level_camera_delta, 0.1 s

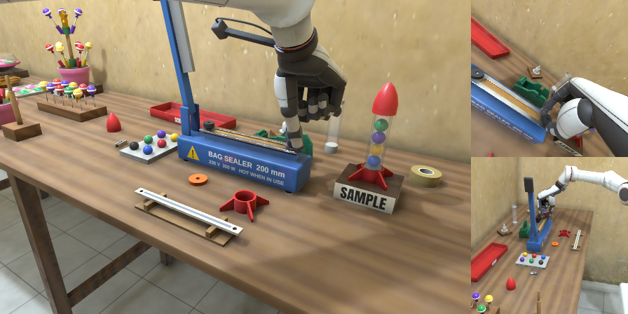R 118 238 603, 0 100 0, 53 0 85, 0, tips 6 50 177, 36 78 178, 9 63 100, -14 57 90, -30 58 80. Base. Camera 344, 0 42 91, 100 0 0

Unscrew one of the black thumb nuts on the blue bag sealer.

R501501500t496500500i504501500m500500500r500500500l500500499 B500500500
